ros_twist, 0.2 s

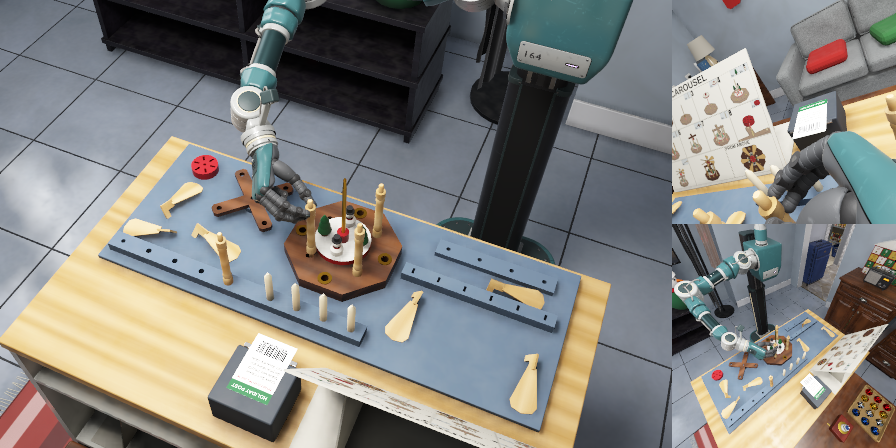R 540 -308 977, 7 90 -43, 99 -10 -5, 11, tips 14 35 124, 24 61 126, 6 59 125, -10 42 56, -22 41 51. Base. Camera 1282 65 1948, -58 -25 -78, -40 92 1

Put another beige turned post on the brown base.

twist: {linear: {x: 0.010, y: -0.023, z: 0.001}, angular: {x: 0.00, y: 0.00, z: 0.00}}
gripper: {position: 0.000}
thumb: {thumb_x: 0.000, thumb_y: 0.000, thumb_z: 0.000}
index: {index_x: 0.000, index_y: 0.000, index_z: 0.000}
middle: {middle_x: 0.000, middle_y: 0.000, middle_z: 0.000}
ring: {ring_x: 0.000, ring_y: 0.000, ring_z: 0.000}
little: {little_x: 0.000, little_y: 0.000, little_z: 0.000}
cmd_vel: {linear: {x: 0.000, y: 0.000}, angular: {z: 0.00}}
